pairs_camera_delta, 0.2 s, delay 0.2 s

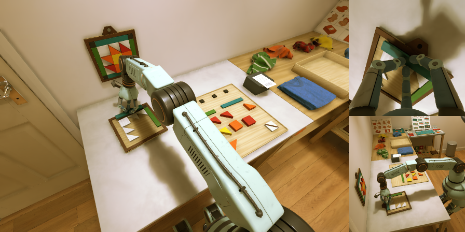R -242 -33 834, -21 74 64, 80 -25 54, 14, tips 0 -12 145, 15 6 146, -15 7 146. Base. Camera 664, 0 -64 -77

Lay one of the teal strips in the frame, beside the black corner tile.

position x=+2 y=+6 z=+6 rotation rx=-0.5 ry=+0.1 rz=-1.1 grip=-14 thumb thumb_x=+0 thumb_y=+0 thumb_z=+0 index index_x=-7 index_y=-1 index_z=-3 middle middle_x=+7 middle_y=-1 middle_z=-3 | base forward=+0 left=+0 turn_left=+0.0
